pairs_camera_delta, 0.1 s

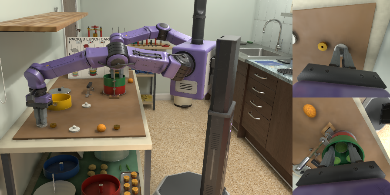R -174 -125 1660, -3 95 32, 91 16 -38, 44. L -453 102 1209, -2 94 33, -99 -8 15, 13. Base. Camera 536, 2 -94 -33

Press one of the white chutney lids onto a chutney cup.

R: position x=+2 y=-59 z=-20 | L: position x=+0 y=+0 z=+0 rotation rx=+0.0 ry=+0.0 rz=+0.1 grip=-13 | base forward=+0 left=+0 turn_left=+0.0
